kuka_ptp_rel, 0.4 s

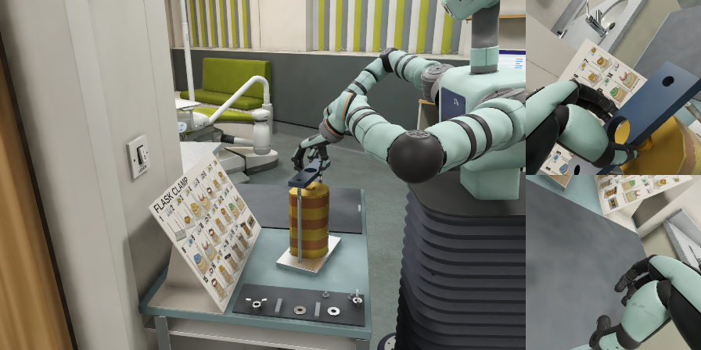R joints 79 94 -106 110 117 -19 -24, 441 -361 880, 0 0 -100, 77 64 0, 21, tips 13 16 91, 14 63 91, 6 36 63. L joints 74 59 -58 124 80 -88 85, 479 97 1017, 5 -1 -100, -92 39 -5, 38, tips 13 -14 105, 18 -64 105, 3 -65 105. Torso joints 258. Base. Camera 500 1138 1396, 10 -93 -35, -100 -9 -4

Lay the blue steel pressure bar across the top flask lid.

R: PTP_REL {A1 -0.25, A2 -0.05, A3 0.21, A4 -0.20, A5 0.50, A6 -0.06, A7 -0.50}
R: GRIP(21.8)
L: PTP_REL {A1 0.06, A2 -0.63, A3 -0.33, A4 -0.19, A5 -0.39, A6 -0.24, A7 0.42}
L: GRIP(23.1)
